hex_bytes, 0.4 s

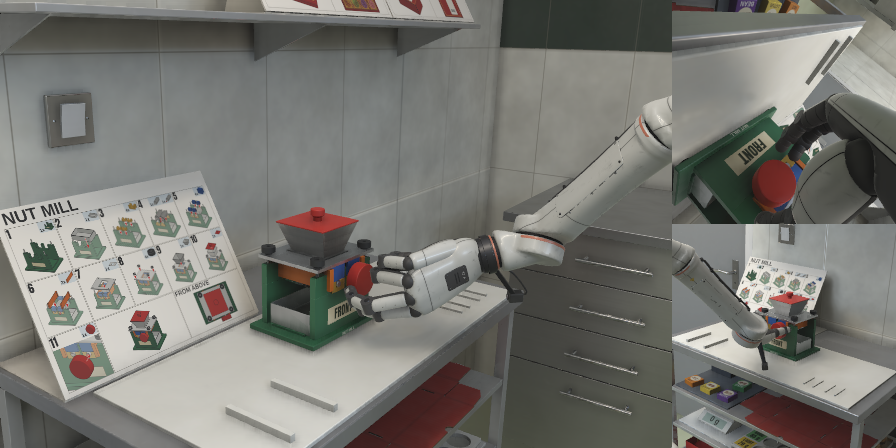R 71 418 1128, -78 12 61, -55 34 -76, 80, tips 21 16 177, 34 117 178, 9 117 178, -14 57 93, -30 56 84. Base. Camera 530, 0 27 96, 100 -2 0

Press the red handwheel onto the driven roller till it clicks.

68976C55A80080080069D800800800800800800800800800800800800800800800800800800
